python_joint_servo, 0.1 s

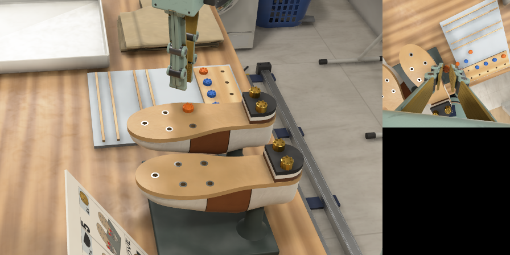R joints 16 17 114 -2 49 17, 618 -182 1072, -1 -2 -100, -53 -84 2, 19. Torso joints 45. Base. Camera 818 810 1737, -17 -77 -62, -98 18 5
arm.servo_j([0.288, 0.290, 1.989, -0.032, 0.861, 0.298])
arm.gripper.move(0.019)
torso.move(0.045)
base.move(0.000, 0.000, 0.000)

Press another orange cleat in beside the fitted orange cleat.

arm.servo_j([0.232, 0.305, 1.952, 0.005, 0.882, 0.303])
arm.gripper.move(0.010)
